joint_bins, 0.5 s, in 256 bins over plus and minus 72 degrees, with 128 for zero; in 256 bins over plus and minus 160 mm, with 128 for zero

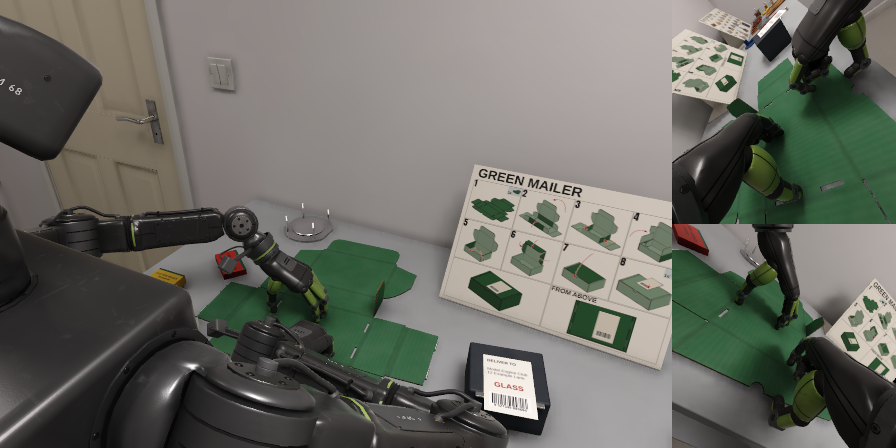R joints 47 27 -85 121 2 -95 86, 405 -42 830, 19 -1 -98, 98 -1 19, 31, tips 16 15 108, 16 77 108, 6 44 75, -10 40 66, -21 39 60. L joints 62 29 -75 79 88 -55 -39, 515 50 836, 2 0 -100, -20 98 0, 84, tips 11 1 124, 18 -96 125, 2 -100 124, -13 -98 122, -28 -98 105. Torso joints 426. Base. Camera -121 -380 1488, 77 40 -50, 45 -89 -1

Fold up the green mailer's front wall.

131 127 133 132 133 124 125 61 128 126 129 128 128 128 128 128 128 128 128 128 128 128 128 128 128 128 129 128 128 129 224 128 128 128 128 128 128 128 128 128 128 128 128 128 128 128 128 128 128 128
